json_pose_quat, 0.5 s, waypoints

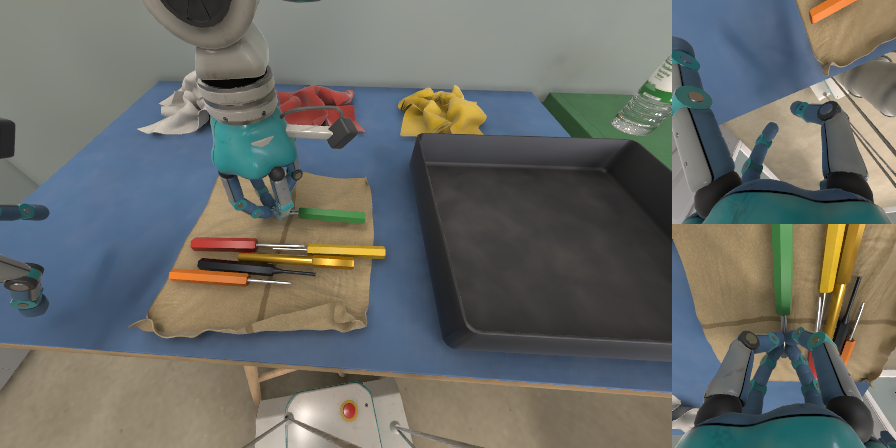R 379 35 37, -1 0 -100, -52 85 0, 5, tips 0 -8 122, 10 0 123, 0 10 123, -10 0 123. L 259 238 78, 0 -1 -100, 13 -99 0, 24, tips 0 19 123, 96 0 108, 0 -19 124, -96 0 109. Base. Head -9 52. Camera 151 -11 277, 61 -9 -79, -15 -99 0
{"right": {"position": [0.379, 0.035, 0.037], "rotation": [0.004, 0.270, -0.963, 0.001], "gripper": 0.005, "thumb": [0.000, -0.008, 0.122], "index": [0.010, 0.000, 0.123], "middle": [0.000, 0.010, 0.123], "ring": [-0.010, 0.000, 0.123]}, "left": {"position": [0.259, 0.238, 0.078], "rotation": [0.002, 0.998, 0.066, -0.002], "gripper": 0.024, "thumb": [0.000, 0.019, 0.123], "index": [0.096, 0.000, 0.108], "middle": [0.000, -0.019, 0.124], "ring": [-0.096, 0.000, 0.109]}, "base": [0.000, 0.000, 0.000], "head": [-0.150, 0.902]}

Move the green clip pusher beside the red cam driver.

{"right": {"position": [0.388, 0.043, 0.035], "gripper": 0.000, "thumb": [0.000, 0.007, 0.112], "index": [-0.014, 0.000, 0.106], "middle": [0.000, -0.015, 0.106], "ring": [0.014, 0.000, 0.106]}, "left": {"middle": [0.000, -0.018, 0.124]}}
